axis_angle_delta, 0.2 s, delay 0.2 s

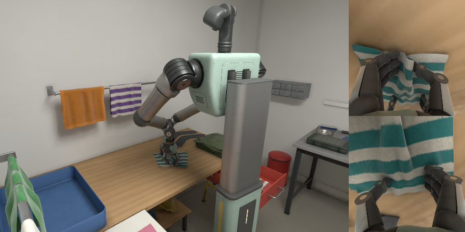R 570 3 798, -1 4 -100, 49 87 3, 76, tips 0 -48 145, 23 46 147, 0 46 147, -23 49 147. L 435 60 796, -1 -4 -100, 49 87 -4, 20, tips 0 15 139, 23 -23 144, 0 -24 144, -23 -24 145. Base. Camera -688 726 1550, 81 -50 -30, -52 -85 1

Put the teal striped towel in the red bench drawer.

right position: -0.1 0.0 -0.3; rotation: 0.98 0.03 -0.19 0.3; gripper: 7.4; thumb: 0.0 0.3 0.0; index: 0.0 0.0 0.0; middle: 0.0 0.0 0.0; ring: 0.0 -0.1 0.0
left position: 0.1 0.1 -0.1; rotation: -0.08 0.35 0.93 0.1; gripper: 5.2; thumb: 0.0 2.2 0.6; index: 0.0 -1.0 0.3; middle: 0.0 -1.3 0.4; ring: 0.0 -1.2 0.3
base: 0.0 0.0 0.0
